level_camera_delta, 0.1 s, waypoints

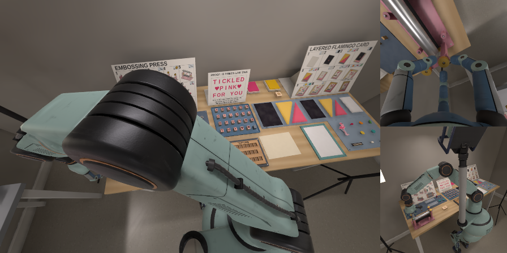R -351 549 114, 0 100 -1, -81 0 -59, 31, tips 0 -24 147, 21 12 147, -21 12 146. Base. Camera 694, 0 88 48, 100 0 0

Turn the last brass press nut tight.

R500500500500469500501t500499500i500500500m500500500 B500500500
